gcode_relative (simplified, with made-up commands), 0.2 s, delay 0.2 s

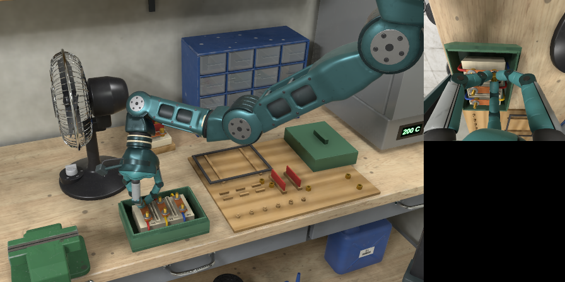R 555 166 74, 0 0 -100, 48 -88 0, 9, tips 0 -13 150, 11 6 149, -11 7 151. Base. Camera -112 836 833, 48 -70 -53, -82 -57 2

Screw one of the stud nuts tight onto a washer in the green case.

G91 G1 X0.0 Y0.0 Z0.0 A0.1 B-0.1 C-14.7 S9.5
M100 (thumb) 0.0 -6.6 2.6
M100 (index) 7.7 4.1 3.6
M100 (middle) -10.6 5.5 5.5
